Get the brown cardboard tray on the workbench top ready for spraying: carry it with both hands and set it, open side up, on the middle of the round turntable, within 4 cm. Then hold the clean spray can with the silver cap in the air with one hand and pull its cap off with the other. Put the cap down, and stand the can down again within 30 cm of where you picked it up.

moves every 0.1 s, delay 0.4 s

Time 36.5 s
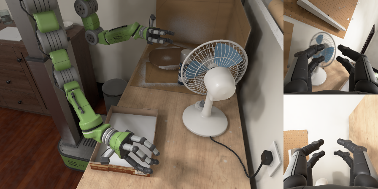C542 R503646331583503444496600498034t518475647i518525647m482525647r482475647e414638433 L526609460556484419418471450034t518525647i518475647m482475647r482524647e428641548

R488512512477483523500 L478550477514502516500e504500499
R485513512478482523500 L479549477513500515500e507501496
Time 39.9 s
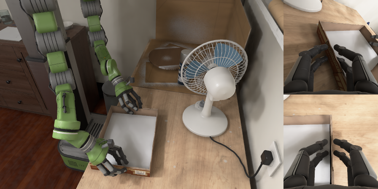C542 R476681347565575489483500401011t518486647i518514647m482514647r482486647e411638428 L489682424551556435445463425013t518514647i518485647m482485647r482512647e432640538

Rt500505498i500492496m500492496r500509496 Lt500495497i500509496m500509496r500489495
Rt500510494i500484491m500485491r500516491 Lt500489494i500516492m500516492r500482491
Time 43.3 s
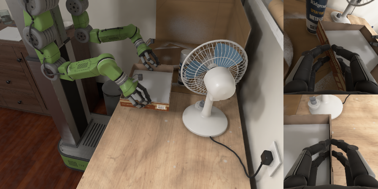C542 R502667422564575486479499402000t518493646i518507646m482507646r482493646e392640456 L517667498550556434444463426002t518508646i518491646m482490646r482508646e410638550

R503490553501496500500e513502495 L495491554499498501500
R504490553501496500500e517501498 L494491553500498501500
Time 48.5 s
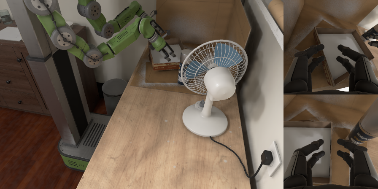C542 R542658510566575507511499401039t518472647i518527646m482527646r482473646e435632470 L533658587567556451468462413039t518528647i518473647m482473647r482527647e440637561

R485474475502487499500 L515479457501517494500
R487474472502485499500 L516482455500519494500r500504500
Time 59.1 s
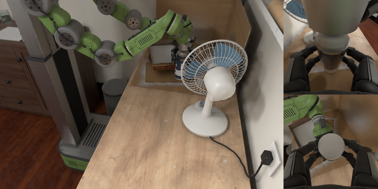C542 R553625484540567562584500446052t519468646i518536646m482535646r482468646e459618449 L554653485483542411402500519058t518538646i518465646m482464646r482539646e488616545

L498499500
hold
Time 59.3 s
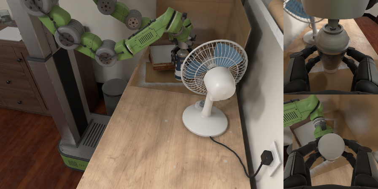C542 R553623484540567562584500446052t519468646i518536646m482535646r482468646e460617449 L554654485483542411402500519058t518538646i518465646m482464646r482539646e488616545

hold
R496491495500502500500
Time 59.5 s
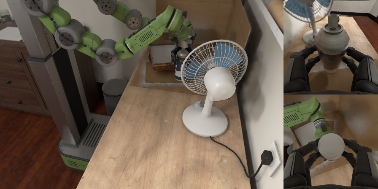C542 R553621484540568562584500446052t519468646i518536646m482535646r482468646e460616449 L554655485483542411402500519058t518538646i518465646m482464646r482539646e488616545

R493485488500504500500
R487494476501507499500 L499499500500499500500
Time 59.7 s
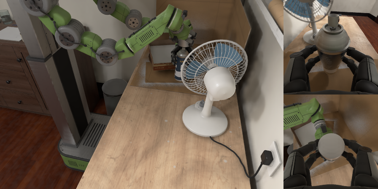C542 R553621484540568562584500446052t519468646i518536646m482535646r482468646e460616449 L554655485483542411402500519058t518538646i518465646m482464646r482539646e488616545

R481511466501510499500 L500499500
R480529466501510499500 L501500500501498500500
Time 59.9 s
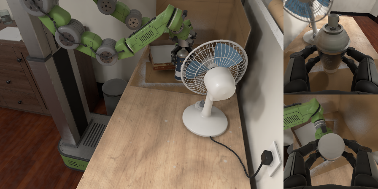C542 R553620483540568562584500446052t519468646i518536646m482535646r482468646e460616449 L554655485483542411402500519058t518538646i518465646m482464646r482539646e488616545

R482540472501509499500 L502500500501498499500
R484548478500507500500 L502501501501498499500
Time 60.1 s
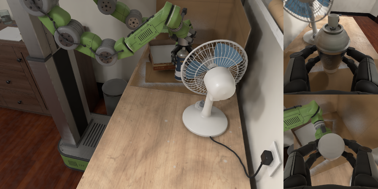C542 R551617480542567561582500443052t519468646i518536646m482535646r482468646e460616448 L554655485483542411402500519058t518538646i518465646m482464646r482539646e488616545

R486550482500506500500 L502501501501497500500
R488551484500505501500 L502501501501496500500
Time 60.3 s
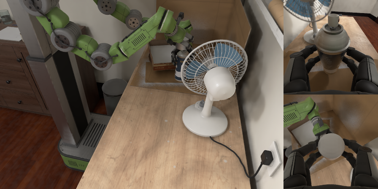C542 R547621473548566557577499436052t519468646i518536646m482535646r482468646e455620446 L555655485484542411402500518058t518538646i518465646m482464646r482539646e488616545

R488552484499504501500 L502501501501496500500
R489552484499503501500 L501502501501497500500
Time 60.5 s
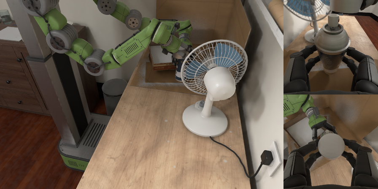C542 R544631467552566555573500432052t519468646i518536646m482535646r482468646e447626445 L556656485486543411401500516058t518538646i518465646m482464646r482539646e488616545

R489552485499503500500 L501502501500497500500
R491550487499503500500 L501502501500497499500
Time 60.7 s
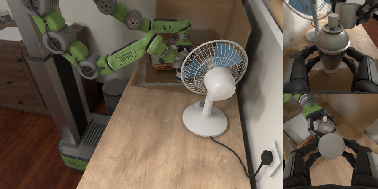C542 R541642463553566553570500429052t519468646i518536646m482535646r482468646e440631445 L556657485488544411401500514058t518538646i518465646m482464646r482539646e488617545

R492548489499503500500 L501502501501498499500
R493539492 L500502500501499500500
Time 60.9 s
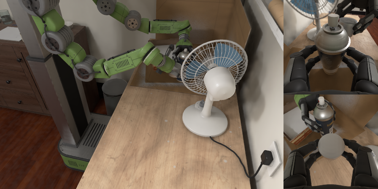C542 R539653460554567551568500427052t519468646i518536646m482535646r482468646e434634445 L557657485490544411401500511058t518538646i518465646m482464646r482539646e487618545

R495529495 L500501500500499500500
R497519497 L499500500500499500500
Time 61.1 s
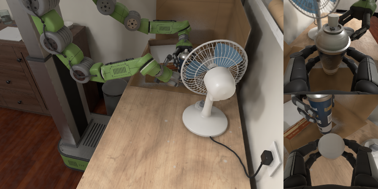C542 R537664457555567550567500426052t519468646i518536646m482535646r482468646e430636445 L558658485492544411400500509058t518538646i518465646m482464646r482539646e486618545

R498513498
R498509499
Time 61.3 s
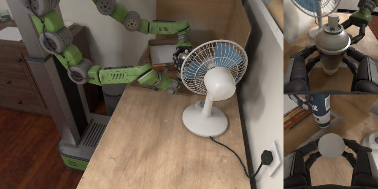C542 R535675455555568549566500425052t519468646i518536646m482535646r482468646e427638446 L558659486493545411400500508058t518538646i518465646m482464646r482539646e486619545

R499505500
R499502500
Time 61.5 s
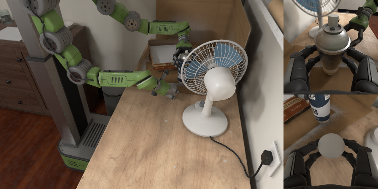C542 R535680454556567548566500425052t519468646i518536646m482535646r482468646e426638446 L559660486494545411400500507058t518538646i518465646m482464646r482539646e486619545

hold
hold
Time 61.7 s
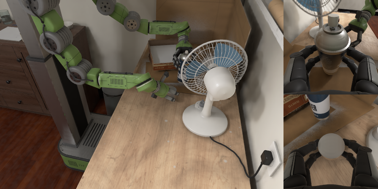C542 R535683453556567548566500424052t519468646i518536646m482535646r482468646e425639446 L559660485494545411400500507058t518538646i518465646m482464646r482539646e486619545

Rt499520495i501467490m501467490r501531491
R498499499t500507499i500488498m500488498r500511498
